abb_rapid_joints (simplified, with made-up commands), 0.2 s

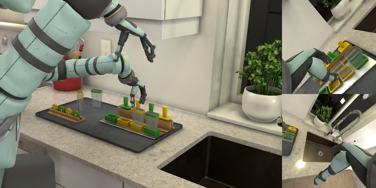R joints 141 46 -89 103 -108 97 -123, 405 14 372, 0 0 -100, 100 0 0, 81, tips 13 -10 103, 18 89 104, 3 90 105. L joints 47 68 -32 112 84 -119 118, 510 348 121, 1 -1 -100, -80 -60 -1, 42, tips 13 -12 105, 18 -66 106, 3 -67 105. Torso joints 291. Base. Camera 174 -921 563, 25 92 -29, 97 -26 2
T_ROB_R: MoveAbsJ [140.6,46.1,-89.0,103.1,-108.1,96.7,-123.3], v10, fine, tool0;
T_ROB_R: g_MoveTo 80.6;
T_ROB_R: Set_thumb [12.6,-10.3,103.3];
T_ROB_R: Set_index [17.8,89.0,104.3];
T_ROB_R: Set_middle [3.4,89.6,105.3];
T_ROB_L: MoveAbsJ [47.3,67.8,-32.1,112.1,84.5,-119.1,118.5], v10, fine, tool0;
T_ROB_L: g_MoveTo 42.2;
T_ROB_L: Set_thumb [12.5,-11.8,104.8];
T_ROB_L: Set_index [17.9,-66.5,105.8];
T_ROB_L: Set_middle [3.0,-66.9,105.3];
Set_torso [291.4];
Set_base [0.0,0.0,0.0];

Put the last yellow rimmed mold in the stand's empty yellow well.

T_ROB_R: MoveAbsJ [140.7,45.9,-88.9,103.1,-108.1,96.8,-123.2], v10, fine, tool0;
T_ROB_L: MoveAbsJ [44.3,75.0,-26.5,114.9,89.1,-115.4,112.3], v300, fine, tool0;
T_ROB_L: g_MoveTo 46.6;
T_ROB_L: Set_thumb [12.6,-9.4,104.7];
T_ROB_L: Set_index [17.8,-68.2,105.8];
T_ROB_L: Set_middle [3.0,-68.9,105.3];
Set_base [0.2,-0.1,0.0];
